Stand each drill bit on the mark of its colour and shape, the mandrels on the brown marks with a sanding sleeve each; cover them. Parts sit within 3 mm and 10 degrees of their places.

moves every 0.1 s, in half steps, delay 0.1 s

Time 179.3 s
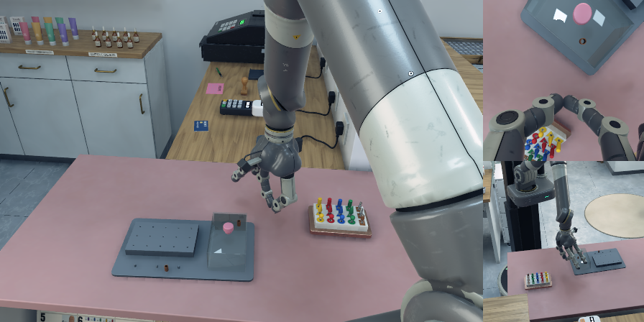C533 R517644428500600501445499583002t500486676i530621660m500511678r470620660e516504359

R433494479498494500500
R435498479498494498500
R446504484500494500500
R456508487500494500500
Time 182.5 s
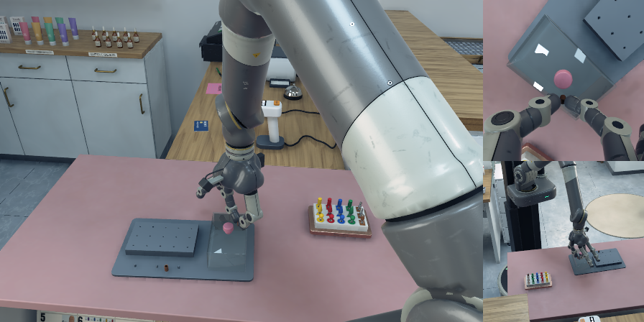C533 R499651423500600500440500580004t500484675i530618662m500511678r470617664e508508358

R546478513i500492505r500492506
R571488520500498500500i500493505r500492505e532492513
R585494527i500494504e538496520
R592498528e545500525
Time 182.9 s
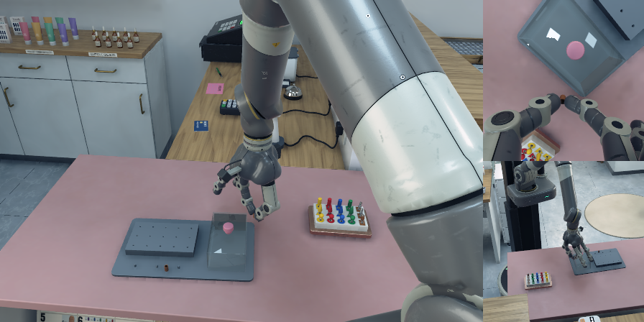C533 R513648427500600500439500579004t500484675i530609668m500511678r470607670e515506360

R596500530i500494504r500495503e549502527
R598500529e549506527
R596500528i500495503r500495503e549506525
R596500528i500495503e549508525
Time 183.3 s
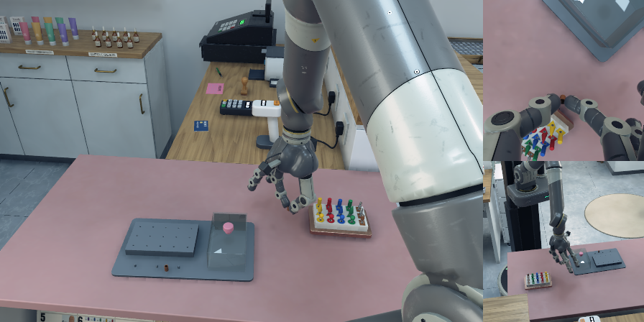C533 R534648433500600500439500579004t500484675i530603672m500511678r470602673e526507366

R596500530e549510525
R596500528500498500500e549512525
R596500528e549514523
R591500526e547516521
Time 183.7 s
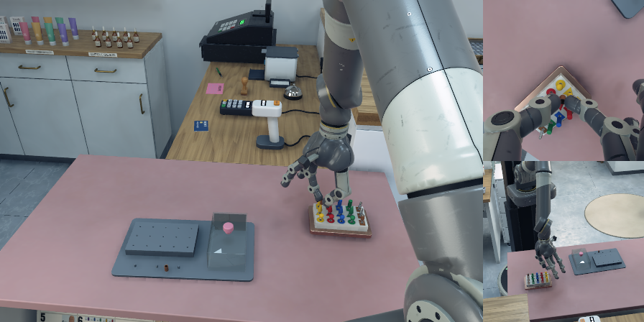C533 R555648440500600500438500579004t500484675i530600674m500511678r470601674e537510372

R585500525
R575502524
R565504519
R550510515
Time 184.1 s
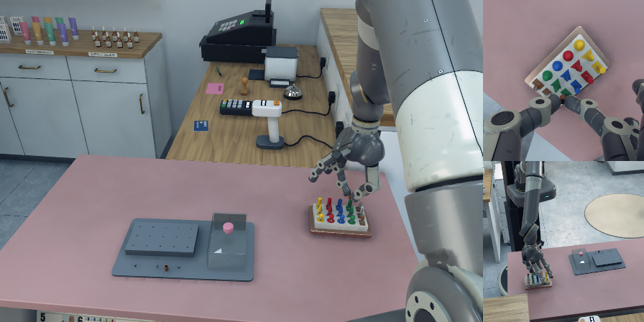C533 R572648445500600500438500579004t500484675i530600674m500511678r470601674e546514376

R538514512
R525518507
R510516503
R502510502
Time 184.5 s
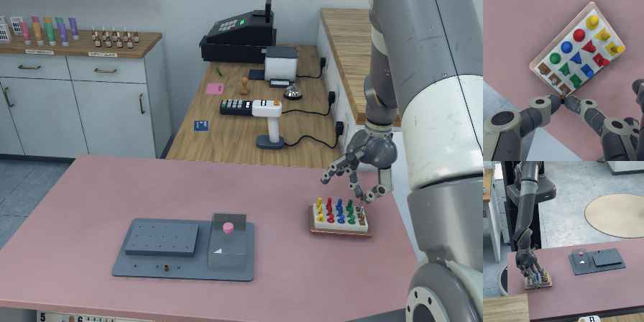C533 R578652446500600500438500579004t500484675i530600674m500511678r470601674e550517378

hold
hold
hold
R498500500500498500500
R498502502
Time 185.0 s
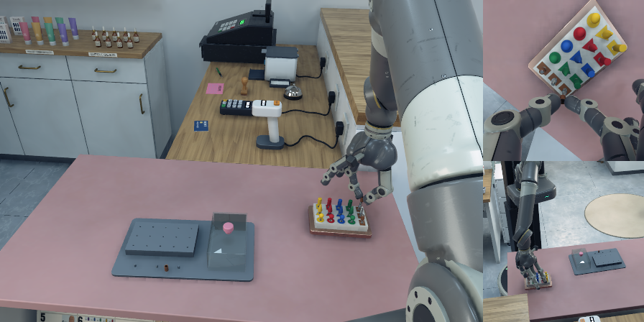C533 R578652446500600500438500578004t500484675i530600674m500511678r470601674e550518378

hold
R500504502
R500504500
R500506500
